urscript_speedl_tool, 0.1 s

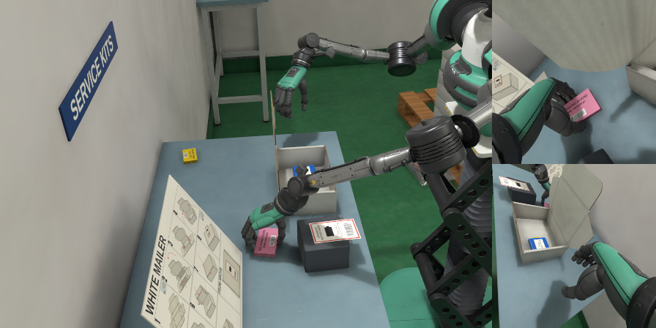R 99 835 1557, 5 98 -18, -70 -9 -71, 60, tips 15 9 125, 21 84 125, 4 85 125, -13 85 121, -28 86 109. L -18 965 1097, 0 100 0, 98 0 -22, 50, tips 16 -13 124, 21 -78 125, 4 -78 125, -13 -77 122, -28 -74 109. Base. Camera 1830, -4 55 83, 100 7 0

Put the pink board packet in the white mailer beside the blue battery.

speedl(in_tool([0.000, 0.000, 0.000, 0.00, 0.00, 0.00]), a=5) # right
rq_move(95) # right
set_thumb([0.000, 0.000, 0.000]) # right
set_index([0.000, 0.000, 0.000]) # right
set_middle([0.000, 0.000, 0.000]) # right
set_ring([0.000, 0.000, 0.000]) # right
set_little([0.000, 0.000, 0.000]) # right
speedl(in_tool([0.000, 0.000, -0.060, 0.00, 0.00, 0.00]), a=5) # left
rq_move(162) # left
set_thumb([-0.006, -0.013, -0.003]) # left
set_index([0.000, 0.000, 0.000]) # left
set_middle([0.000, 0.000, 0.000]) # left
set_ring([0.000, 0.000, 0.000]) # left
set_little([0.000, 0.000, 0.000]) # left
set_base([0.000, 0.000, 0.00])
